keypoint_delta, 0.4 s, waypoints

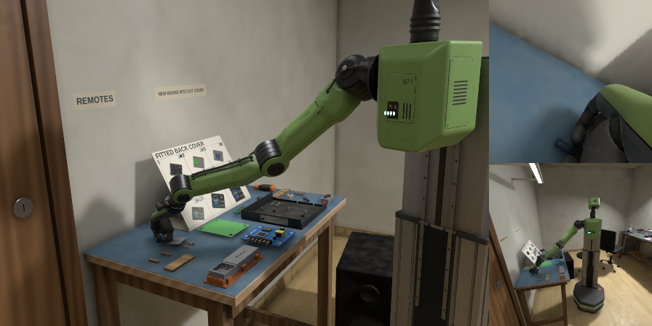R -283 535 1252, 0 100 0, -70 0 72, 9, tips 17 30 106, 18 64 108, 6 43 75, -10 40 66. Base. Camera 534, -1 22 98, 100 3 0

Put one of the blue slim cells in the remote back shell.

R501501500493500506505500493t500505500i501491500m500500499r500500500 B500500500
